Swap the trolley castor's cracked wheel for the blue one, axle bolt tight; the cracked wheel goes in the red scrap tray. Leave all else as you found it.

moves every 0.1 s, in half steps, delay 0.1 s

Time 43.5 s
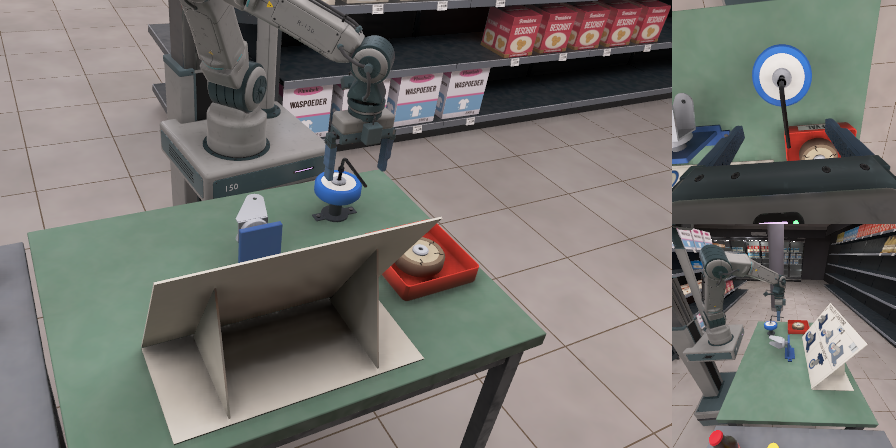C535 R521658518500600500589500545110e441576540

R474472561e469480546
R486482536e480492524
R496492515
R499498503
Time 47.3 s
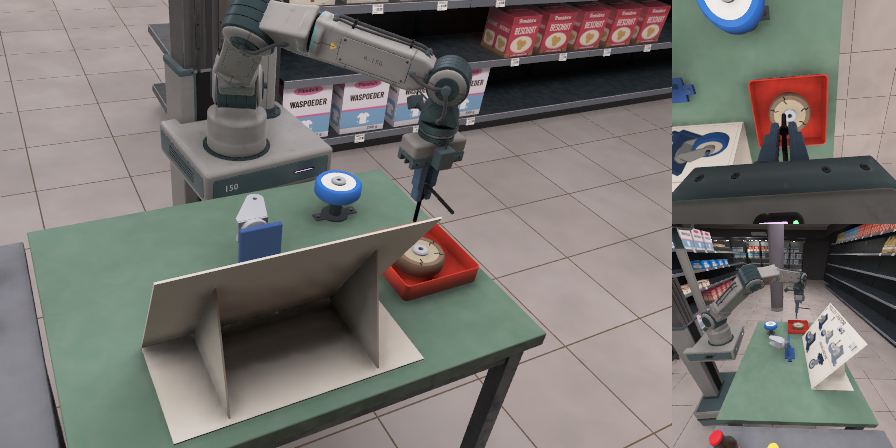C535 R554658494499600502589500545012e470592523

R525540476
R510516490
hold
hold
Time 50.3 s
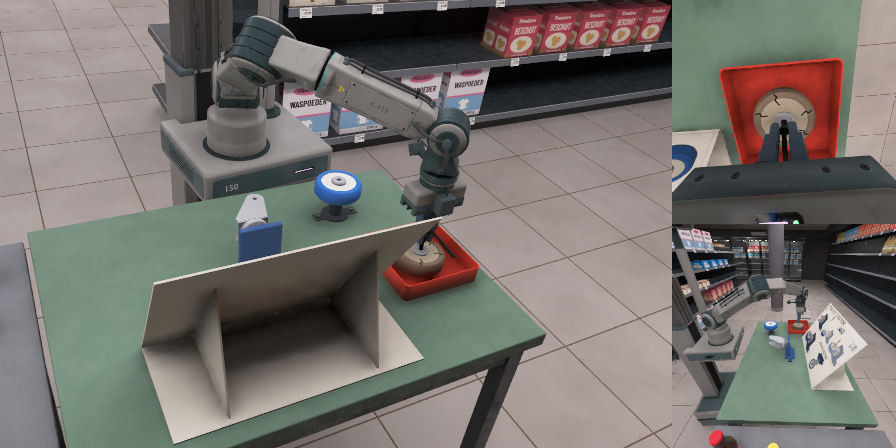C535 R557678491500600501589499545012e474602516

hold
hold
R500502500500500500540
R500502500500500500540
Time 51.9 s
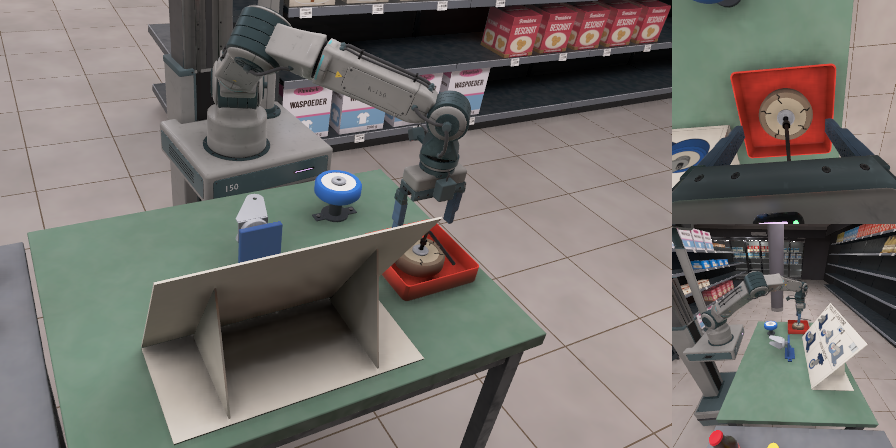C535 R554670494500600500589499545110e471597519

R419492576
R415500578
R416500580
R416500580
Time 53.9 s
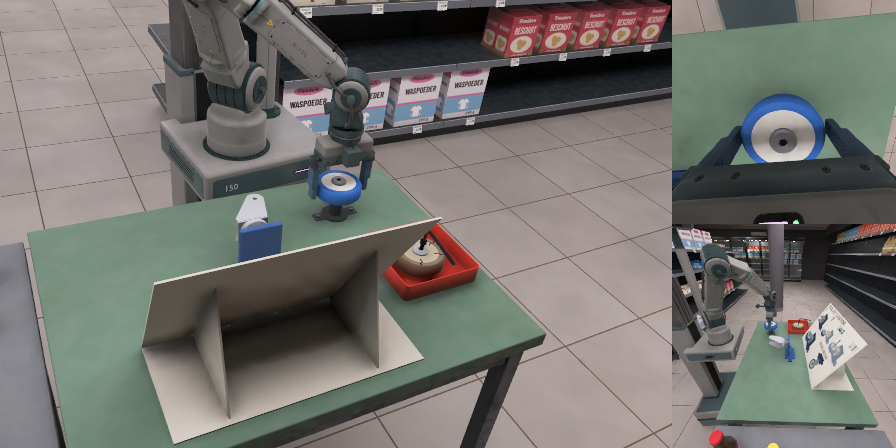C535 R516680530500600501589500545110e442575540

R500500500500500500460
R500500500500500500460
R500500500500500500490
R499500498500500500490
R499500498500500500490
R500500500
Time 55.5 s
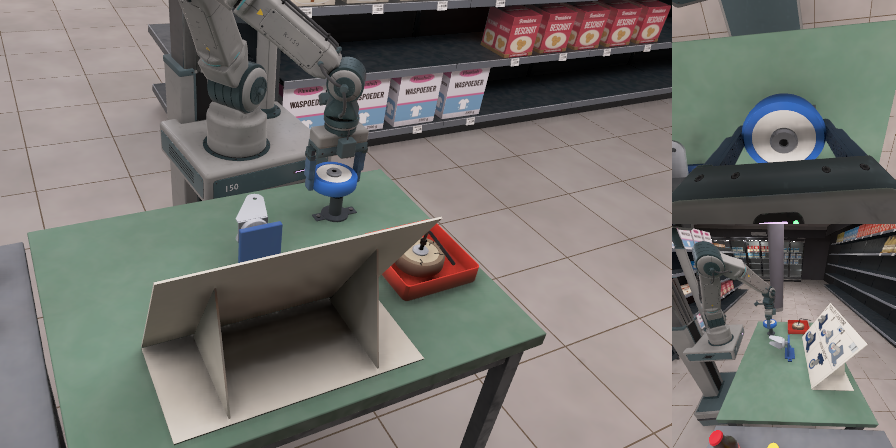C535 R511675530500600500589500545099e438573544

R398506490e412504539
R393508489500500500500e407510545
R391508490e405516549
R391508490500500500500e407522552
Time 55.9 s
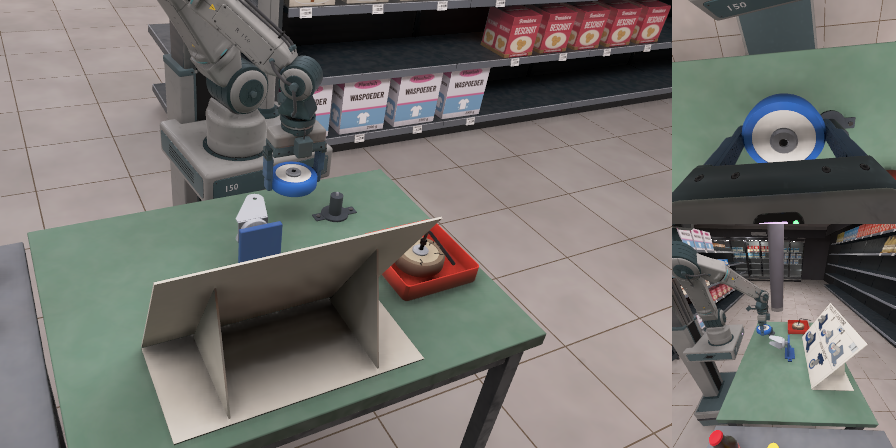C535 R489676527500600500589500545099e419574553

R392508487e411526554
R400506482e422528549
R445504455e464522508
R491502431e505514462
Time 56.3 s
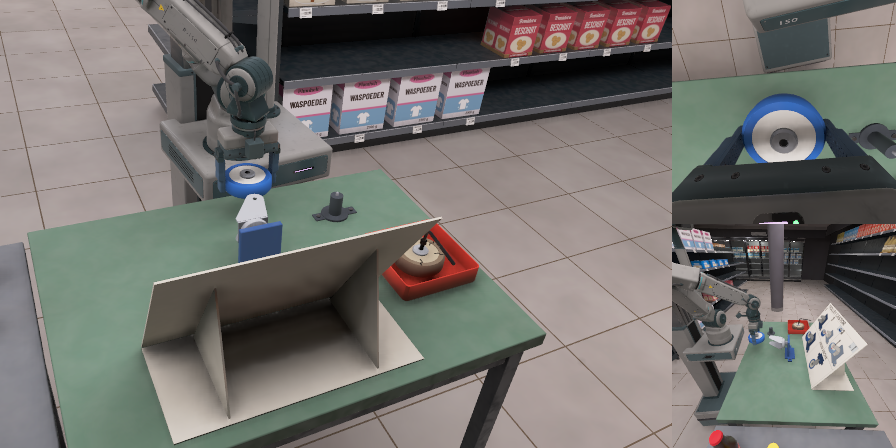C535 R466678523501600500589499545099e399580564

R520502430
R521500449
R515498473497500499500
R508498487
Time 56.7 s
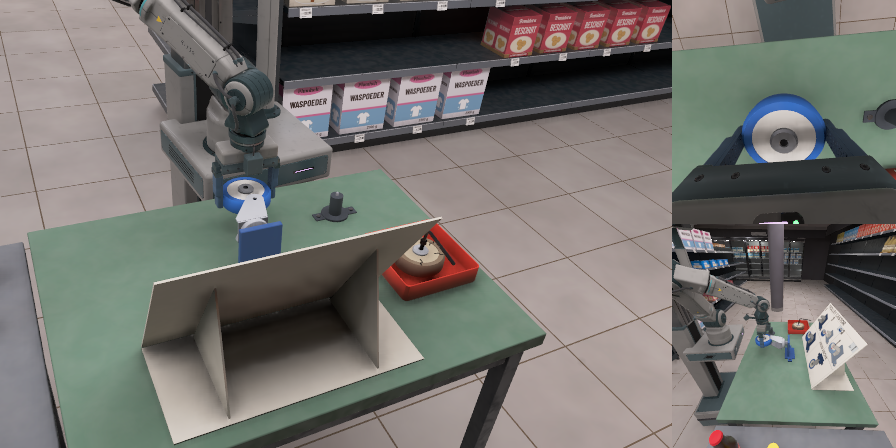C535 R469678511500600500589500545099e402583555

hold
hold
hold
R502500499
R504500495
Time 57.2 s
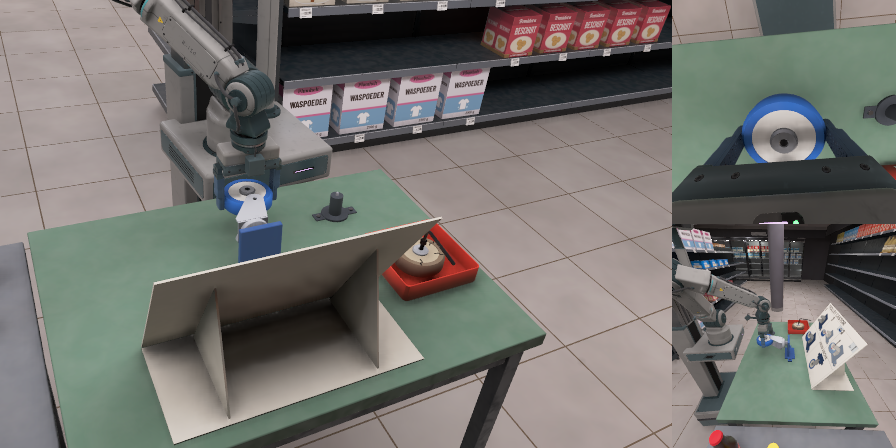C535 R470678510500600500589500545099e403583554

R504500492
R506498491
R506498491
R506500491
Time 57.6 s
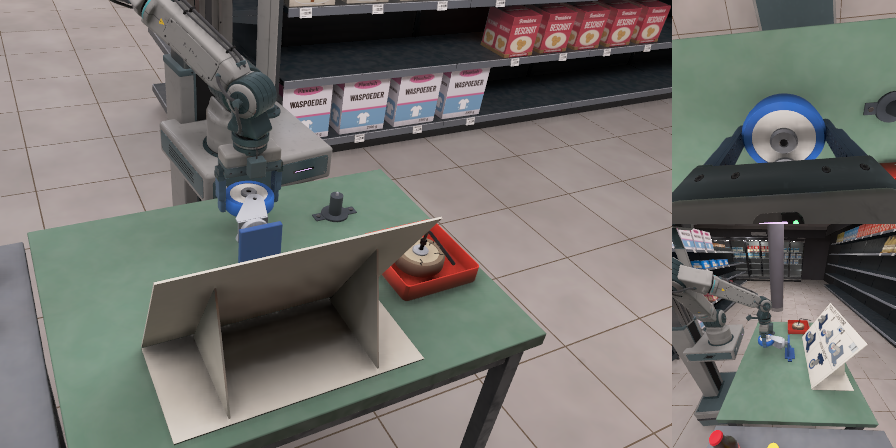C535 R471678508500600500589500545099e404583553

R503500491
R505498489
R506500488500500500500
R506500491
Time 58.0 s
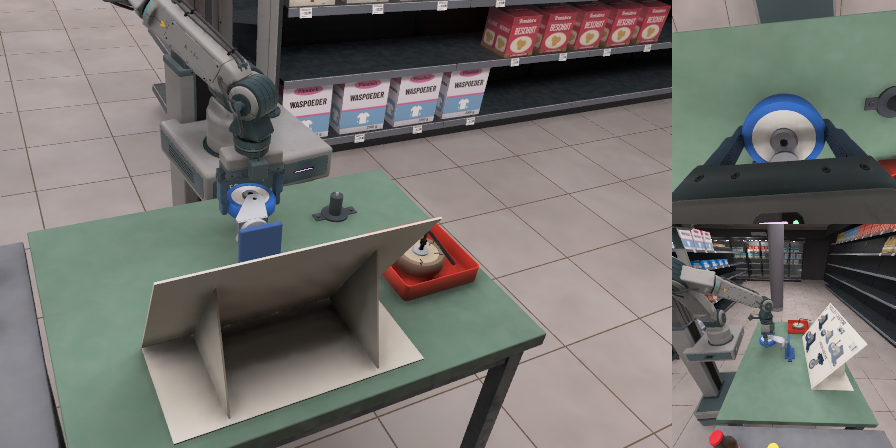C535 R472678506500600500589500545099e405583551

R504500492
R503500491
R505500489
R506500491
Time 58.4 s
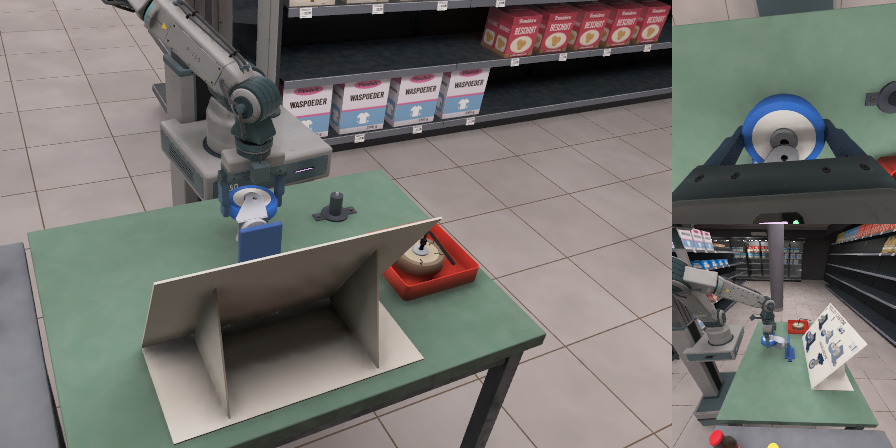C535 R473678504500600500589500545099e406584549

R506500491
R505500489
R505500489
R504500492
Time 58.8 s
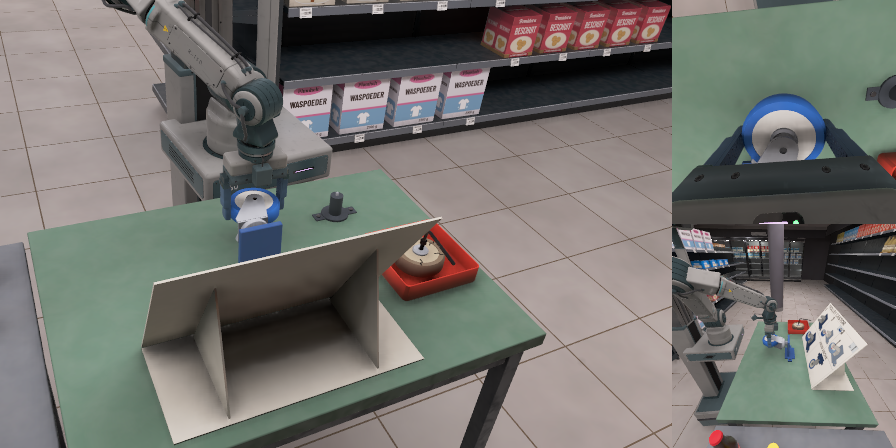C535 R474678502500600500589500545099e407585547

R503500493
hold
hold
hold
R501500497
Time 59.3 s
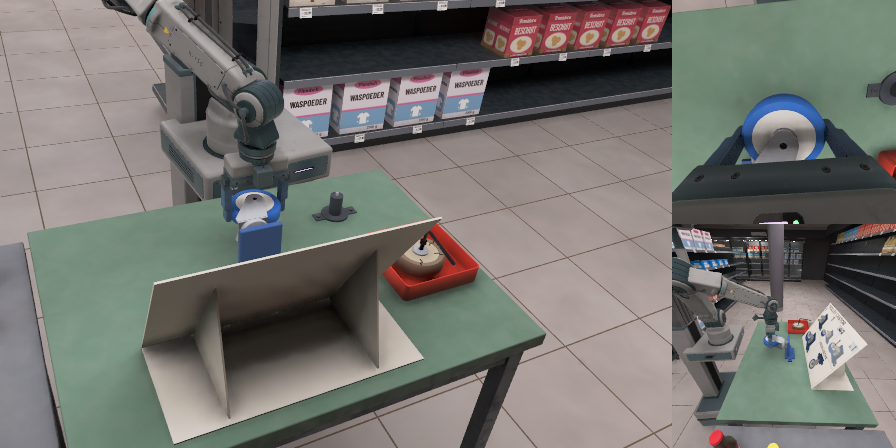C535 R474678501500600500589500545099e407585546

hold
hold
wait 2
R500500500500500500511
hold
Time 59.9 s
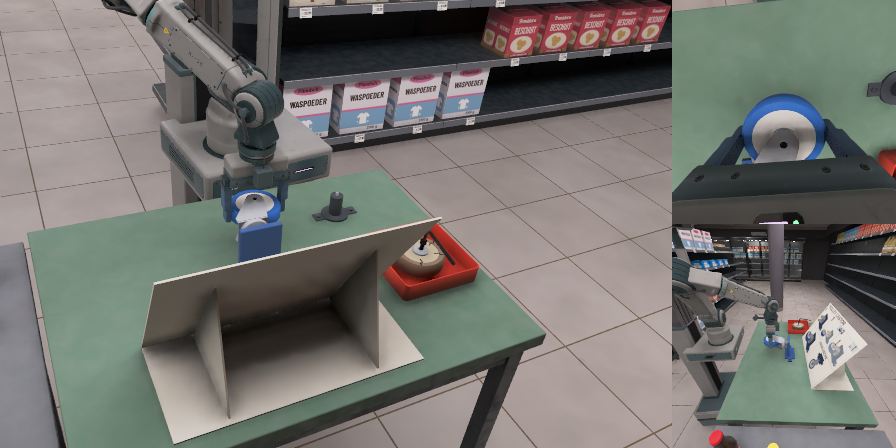C535 R474678500500600500589500545099e407585546

hold
hold
R500480500
R500444500e493488522
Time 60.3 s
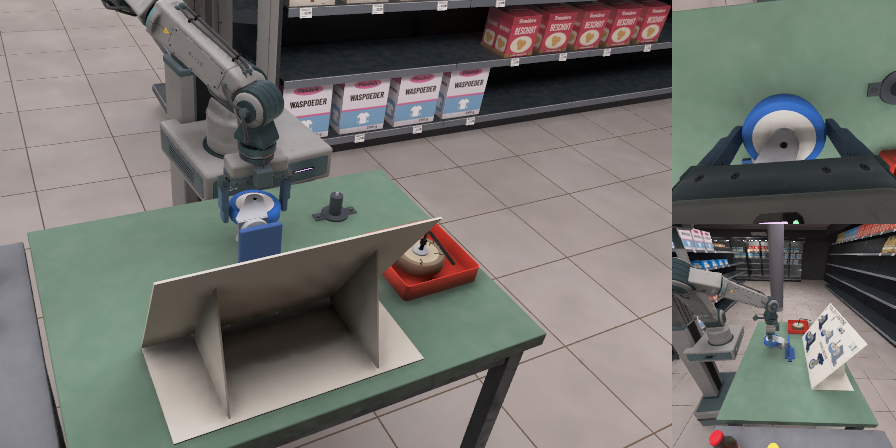C535 R474678500500600500589500545110e407585546

R515424497e505484518
R543428492e527482501
R577452488e552486474
R603478487e572494450
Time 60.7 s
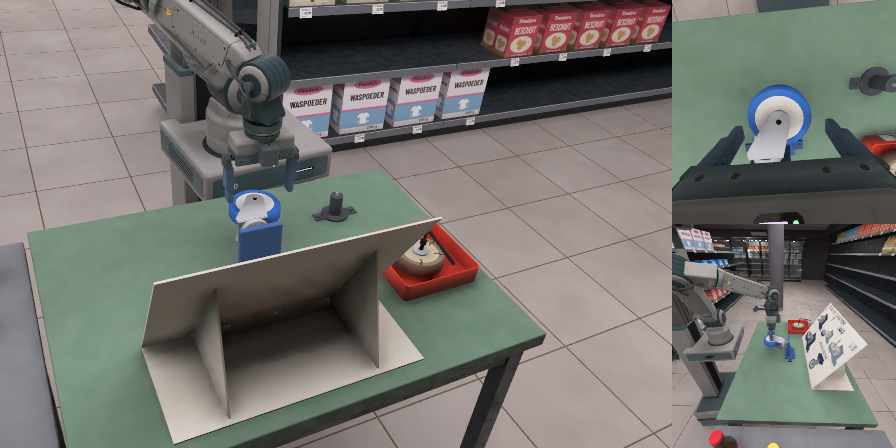C535 R479664500500600500589500545110e409582549

R616496485e584502439
R621500485e590510437
R620500487e591516442
R619500486e595520447
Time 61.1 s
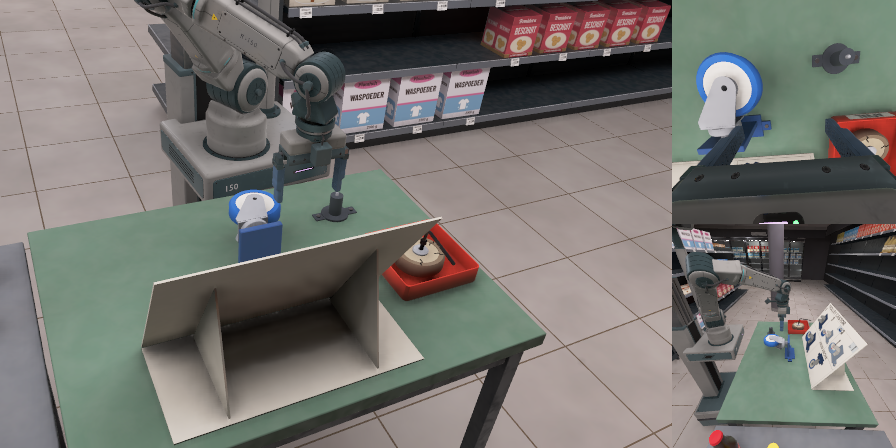C535 R500661497500600500589500545110e427582536

R621502485e597526450
R621504485e599532453
R619508486e601538459
R619512486497500499500
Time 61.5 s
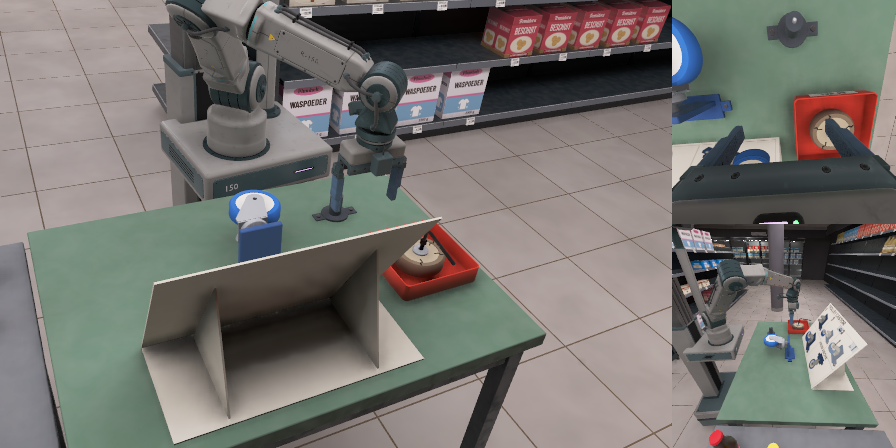C535 R529662493500600501589500545110e449588525

R612516486
R597516489
R566510491
R533504494
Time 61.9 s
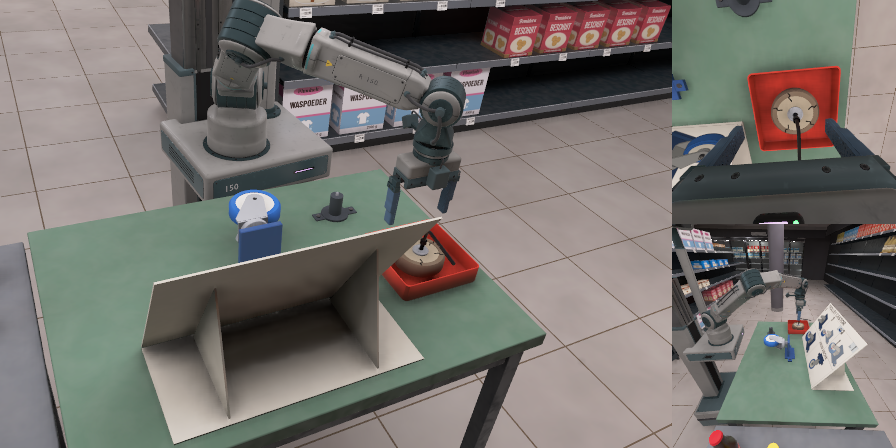C535 R553665491500600501589500545110e471597519

hold
R499500498
hold
hold
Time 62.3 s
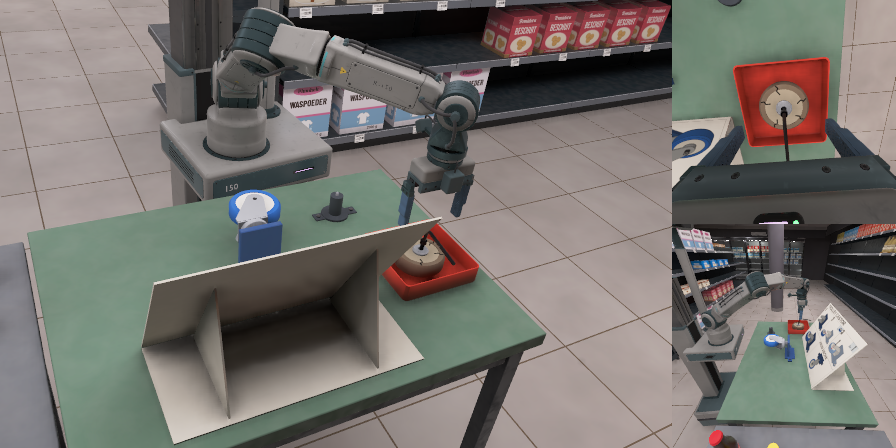C535 R558665490500600500589500545110e475599518

hold
R500522500507502503460
R499544503512502506460
R501554502509500506460
R499548503504500502460
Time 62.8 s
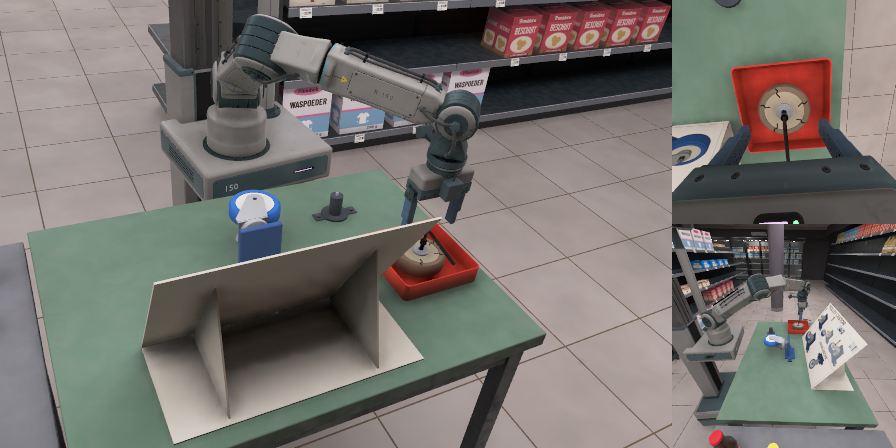C535 R557670490498600505590500544077e476602517

R498540504502500499462
R498530501500500500500
R498514501
hold
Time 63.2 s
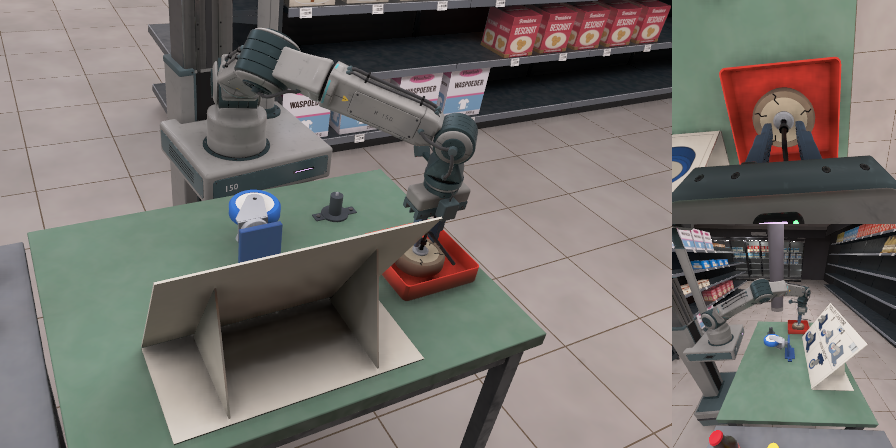C535 R557679491497600506590500544031e477606514

hold
hold
R500500500500500500469
hold
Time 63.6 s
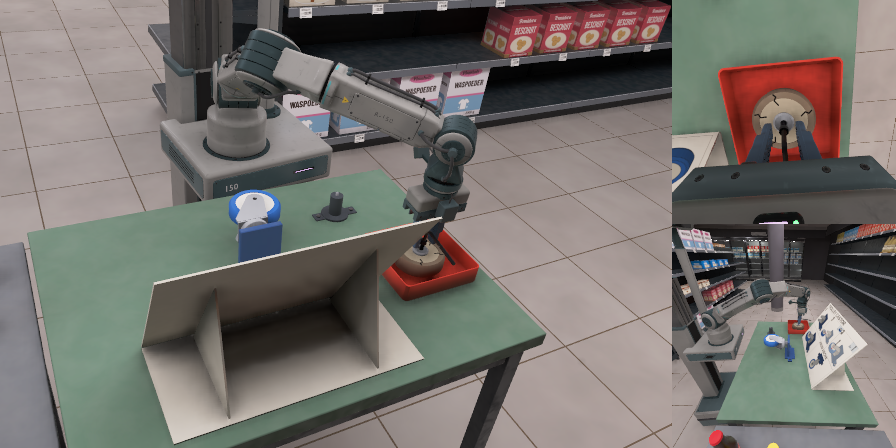C535 R557679491497600506590500544031e477606514

hold
hold
hold
hold
R501478497
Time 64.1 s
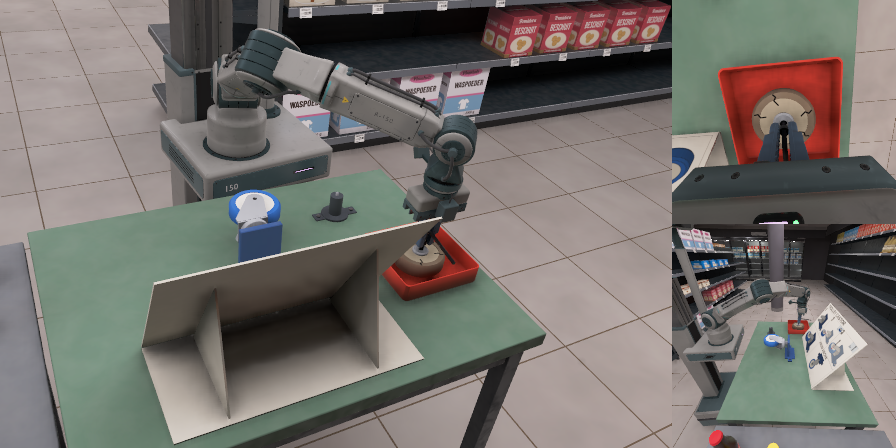C535 R557679491497600506590500544012e477606514

R501452497
R493424497
R479410498
R448416502499500498500
